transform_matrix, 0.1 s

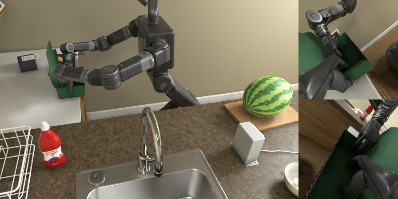R 542 -56 857, 1 0 -100, 18 98 0, 61, tips 15 9 124, 21 86 125, 4 83 125, -12 85 122, -27 87 109. L 540 86 881, 0 -1 -100, 3 100 -1, 18, tips 15 -32 123, 21 -64 126, 3 -65 126, -13 -64 121, -28 -60 109. Base. Camera 396 1416 1740, -20 -78 -59, -97 24 2
right matrix: -0.984 0.180 0.008 0.542 0.180 0.984 -0.002 -0.056 -0.008 -0.001 -1.000 0.857; gripper: 0.061; thumb: 0.015 0.009 0.124; index: 0.021 0.086 0.125; middle: 0.004 0.083 0.125; ring: -0.012 0.085 0.122; little: -0.027 0.087 0.109
left matrix: -1.000 0.026 -0.002 0.540 0.026 1.000 -0.007 0.086 0.002 -0.007 -1.000 0.881; gripper: 0.018; thumb: 0.015 -0.032 0.123; index: 0.021 -0.064 0.126; middle: 0.003 -0.065 0.126; ring: -0.013 -0.064 0.121; little: -0.028 -0.060 0.109
base: 0.000 0.000 0.000

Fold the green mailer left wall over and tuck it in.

right matrix: -0.983 0.181 -0.005 0.540 0.181 0.983 -0.025 -0.060 0.001 -0.025 -1.000 0.841; gripper: 0.059; thumb: 0.015 0.010 0.124; index: 0.021 0.083 0.125; middle: 0.004 0.083 0.126; little: -0.028 0.086 0.109
left matrix: -1.000 0.022 0.002 0.542 0.022 1.000 -0.009 0.088 -0.002 -0.009 -1.000 0.887; gripper: 0.003; thumb: 0.017 -0.049 0.117; index: 0.020 -0.047 0.120; middle: 0.005 -0.056 0.122; ring: -0.013 -0.062 0.121; little: -0.027 -0.058 0.108
base: 0.000 0.000 0.001
